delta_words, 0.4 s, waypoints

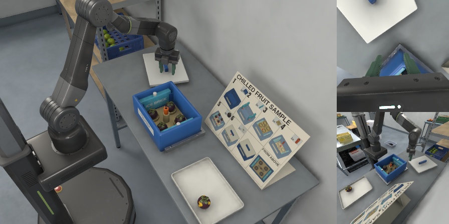R -4 974 1154, 1 100 2, 96 0 -28, 50. Base. Camera 1130, 0 74 67, 100 0 0

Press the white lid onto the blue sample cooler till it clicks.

R left 10 down 34 away 161 tipnear 1 ccw 23 B500500500
